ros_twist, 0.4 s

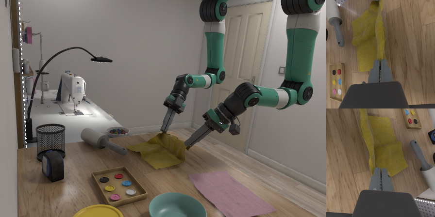R 282 -75 64, 58 38 -72, 81 -34 47, 1. L 281 82 65, 47 -43 -77, -85 0 -53, 2. Base. Camera 759 642 352, -53 -82 -23, -85 52 9

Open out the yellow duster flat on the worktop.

right_twist: {linear: {x: -0.093, y: 0.000, z: -0.073}, angular: {x: -0.04, y: -0.18, z: 0.11}}
right_gripper: {position: 0.000}
left_twist: {linear: {x: -0.093, y: 0.000, z: -0.075}, angular: {x: 0.05, y: -0.24, z: 0.05}}
left_gripper: {position: 0.002}
cmd_vel: {linear: {x: 0.000, y: 0.000}, angular: {z: 0.000}}
